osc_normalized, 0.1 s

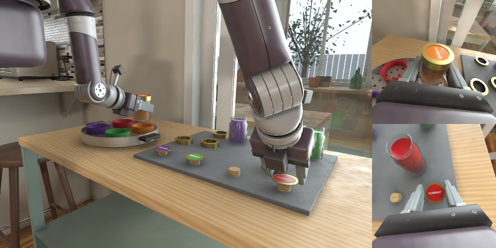R 421 -477 46, 63 -4 -77, -7 -100 0, 50. L 568 25 113, 95 4 -32, 2 -100 -6, 59. Base. Camera -83 -546 245, 83 51 -22, 52 -85 2

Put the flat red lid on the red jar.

[0.008, 0.004, 0.110, 0.000, 0.000, 0.000, 0.00, 0.024, 0.003, -0.004, -0.019, -0.007, 0.044, -0.05, 0.000, 0.000, 0.000]
